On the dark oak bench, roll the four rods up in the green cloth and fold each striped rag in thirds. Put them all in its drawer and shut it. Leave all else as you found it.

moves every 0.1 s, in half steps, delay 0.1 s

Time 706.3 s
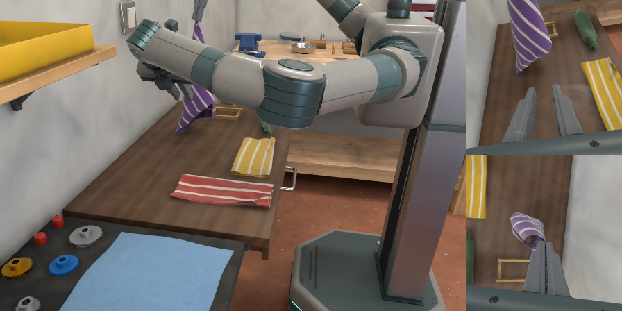C526 R471538559476596488405480526001e547489627 L466581501515567573598500479026e524547401

hold
hold
hold
hold
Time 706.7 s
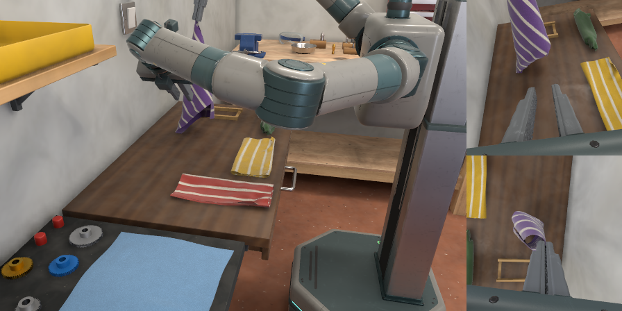C526 R471538559476596488405480526001e547489627 L466581501515567573598500479026e524547401

hold
L503500503
L508506508504498498500
L515514515506496500500
L523524523511494500500
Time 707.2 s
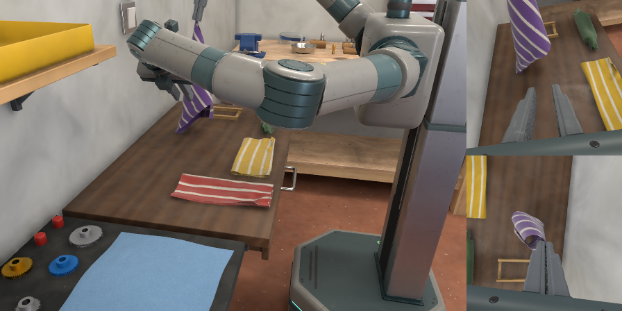C526 R471538559476596488405480526001e547489627 L466582501515566573598500479026e524548401

L529532529515492500500
L532540534520492500500
L535544537522490500500
L536548544522490500500e520536481
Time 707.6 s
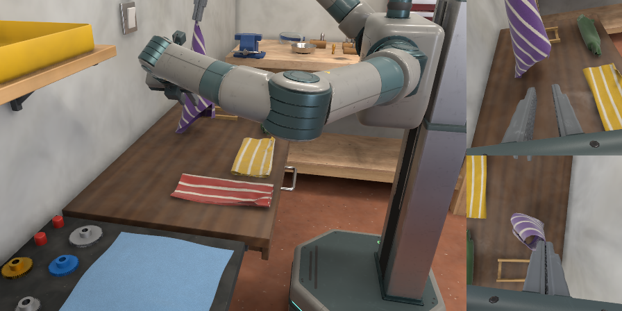C526 R471538559476596487405480526001e547489627 L470587505512561578599502483026e527552398

L534548544521490498500
L531546548519492499500
L526542547519492499500
L520538552517492499500
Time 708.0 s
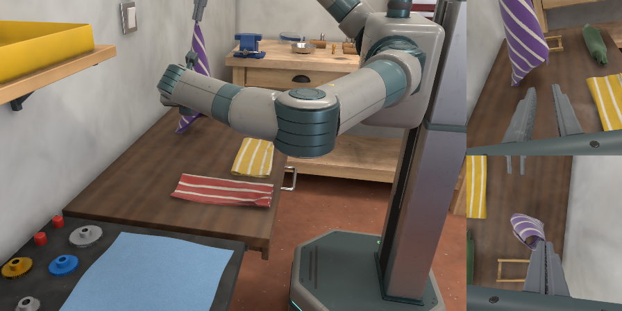C526 R471538559476596488405480526001e547489627 L476596513508550586599502489026e530559395

L517534556516494497500
L515532561514494496500
L515532565514494496500e476532525
L513530566514494496500
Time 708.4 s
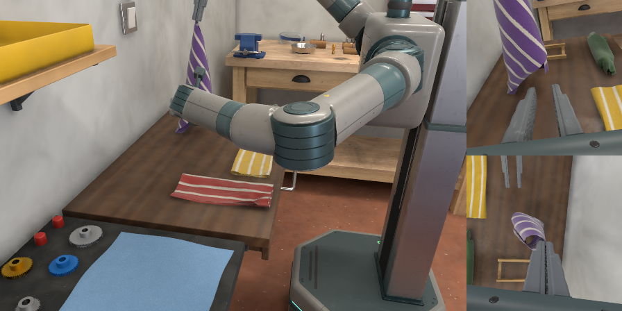C526 R471538559476596488405480526001e547489627 L478601521506543590600502493026e529564396

L513528562512496497500
R503498501 L510524554510496498500
L510518544507496497500
L506510530
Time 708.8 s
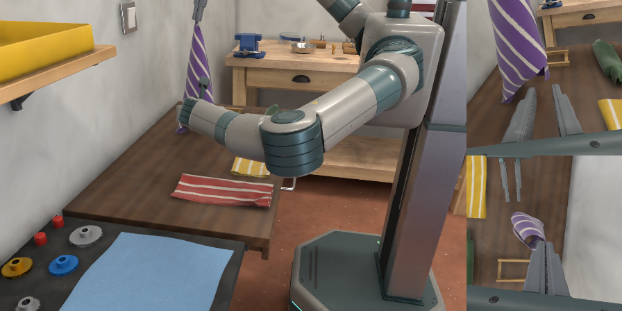C526 R471538559476596488405480526001e547489626 L480607532504536593600500496026e525570401

hold
hold
hold
hold
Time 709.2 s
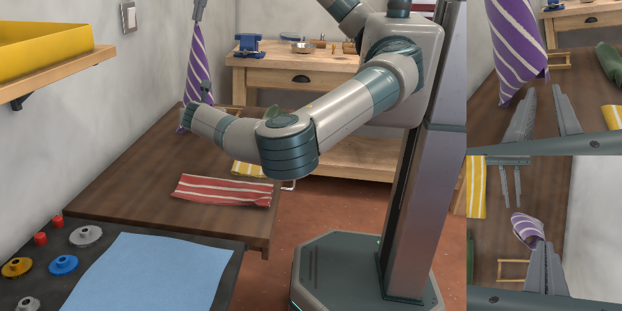C526 R471538559476596488405480526001e547489626 L480608535503534594600499497026e524571402

L505500511
L505504522
L507508536
L507510547e472506531
L507512553e469504535
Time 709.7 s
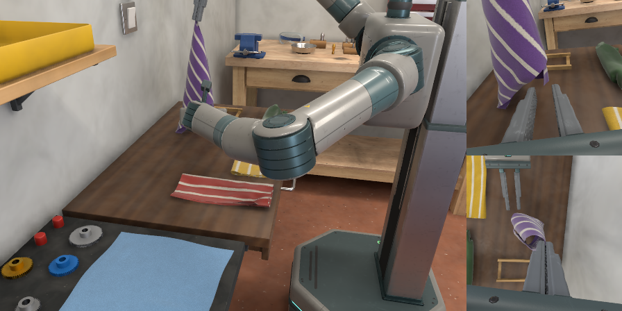C526 R471538559476596488405480526001e547489626 L480609539503534594600499497026e522572405

L507512558e465504541
L508514555e469508539
L506512552e471508538
L504510542e476506532
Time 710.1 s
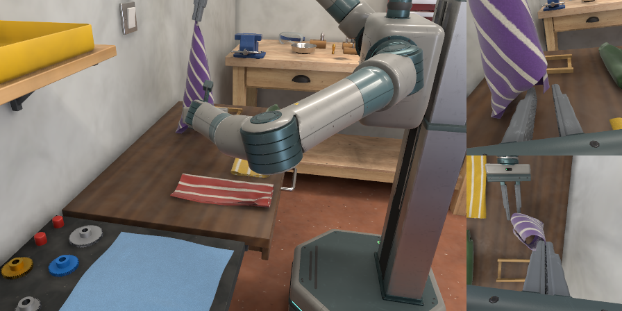C526 R471538559476596488405480526001e547489626 L481612548504534594600499496026e517573411

L505506533e480502526
Le489502515
hold
hold
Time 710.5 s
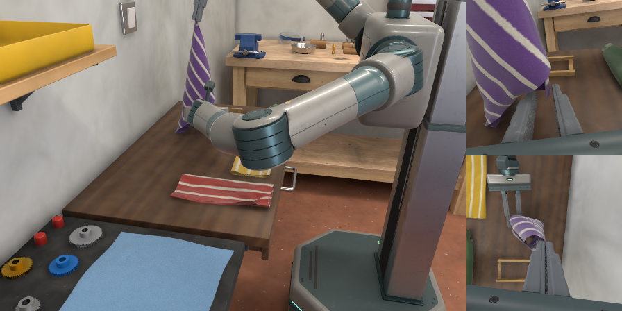C526 R471538559476596488405480526001e547489626 L481613552503534594600499497026e515573414

hold
L503498501501500502494
hold
hold
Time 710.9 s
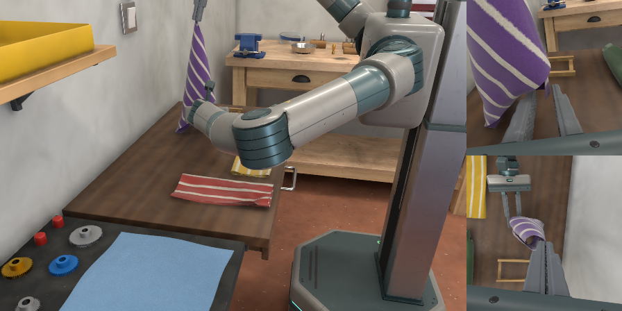C526 R471538559476596488405480526001e547489626 L482613553503534594600500497020e515573414

hold
L503498501500500500493
hold
L503498501500500500495
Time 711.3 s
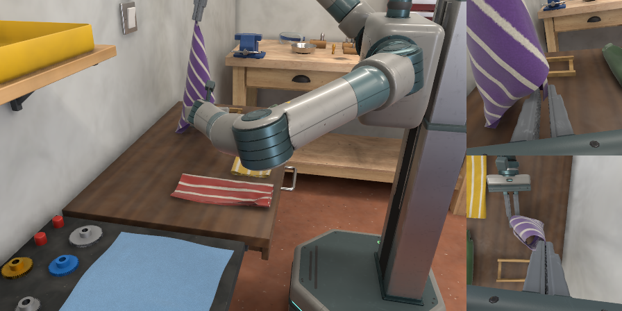C526 R471538559476596488405480526001e547489626 L482613553503534594600500497013e515573414

hold
L503498503500500500495
hold
hold
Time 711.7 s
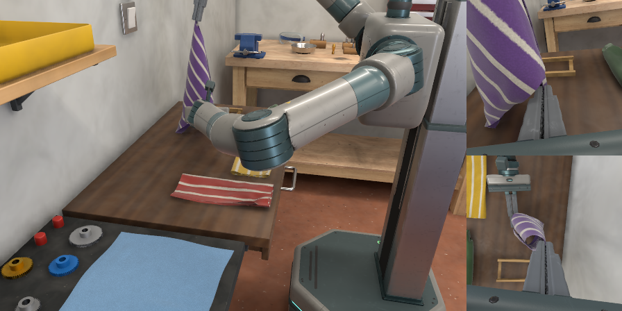C526 R471538559476596488405480526001e547489626 L482613553503534594600500497002e515573414

hold
hold
hold
hold
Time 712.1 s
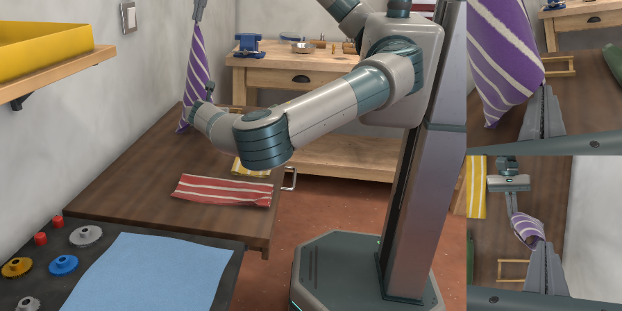C526 R471538559476596488405480526001e547489626 L482613553503534594600500497002e515573414

hold
hold
hold
R503498503497506499500 L500494496498500501500
R502498506496512500500 L500490489496500502500
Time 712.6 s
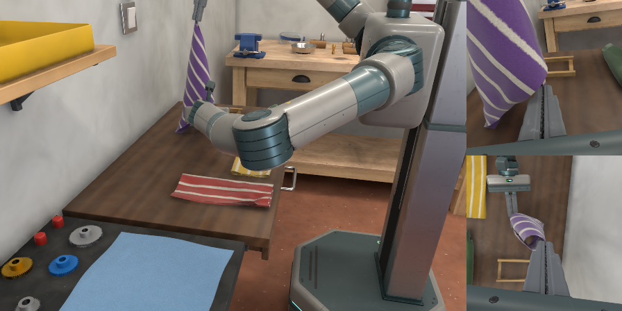C526 R471538559476596488406480526001e547489626 L482613553503534594600500497002e515573414

R502498506493520499500 L499484483493500503500
R503498507490524498500 L501480478491500504500
R501498508490528498500 L501476471489502505500
R502498510488532497500 L498472468489502505500e507452482
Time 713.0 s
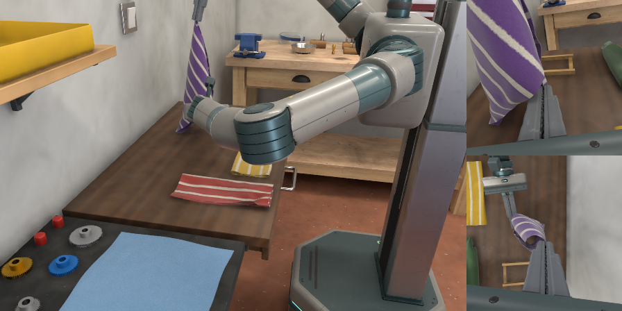C526 R471539560476596486410483539001e547488628 L481610549503538592600502497002e515568411

R502498510486538497500 L496470465489500505500
R502498510485540495500 L498466464487500505500
R503498512485542495500 L499466461484500504500
R500498511482544494500 L498464460484502504500
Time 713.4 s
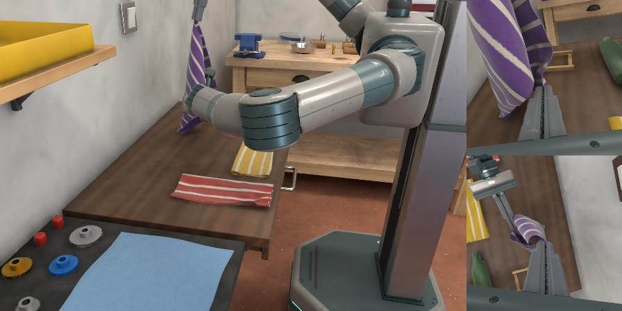C526 R470538561475595484420489559001e549487630 L481605543502544590600504496002e517559408

R501498513482546494500 L497462458485502506500
R499498513482546493500 L497462458485502506500
R498498512482546493500 L496462458483500507500
R500498511482544493500 L496462460483500507500e513452490
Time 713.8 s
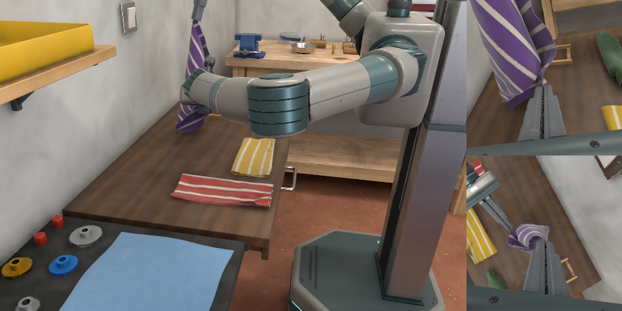C526 R470538562474595481436498577001e550487632 L480600536501551586600506495002e520553405

R500498511482542494500 L495464463483500505500e513452490
R500498511482540494500 L495464463484500504500e512460493
R500498511484540494500 L494466466484500504500e512462493
R498498512484538494500e509494505 L493466468483502507500
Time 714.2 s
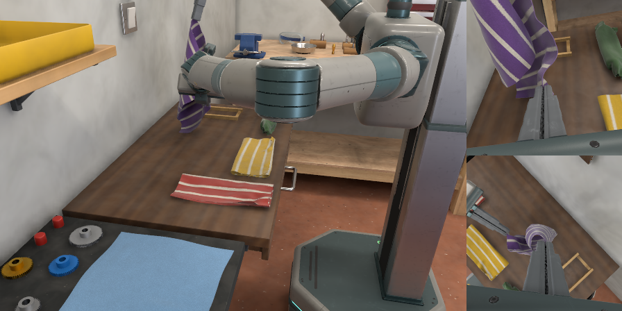C526 R469539564473594478456508590001e552487634 L479594530499559581599509495002e523545403

R498500512484538494500e509496505 L490466472483502507500
R497502512482536494500e506498508 L487466473483500507500
R497506512482536493500 L482464473483500507500
R495506513482536493500 L478462474482500508500
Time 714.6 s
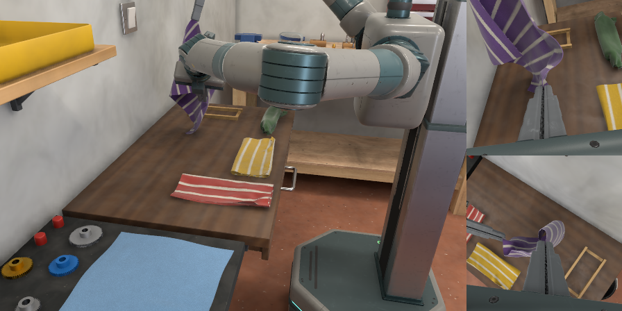C526 R468539566471592475480520596001e554485636 L476588524497566575599512493002e525538402

R495508513484536492500 L477462475482500508500
R494510511484536492500 L475464476482500508500
R494510511482536493500 L472462475482500508500
R492512512482536493500 L472464475482500508500
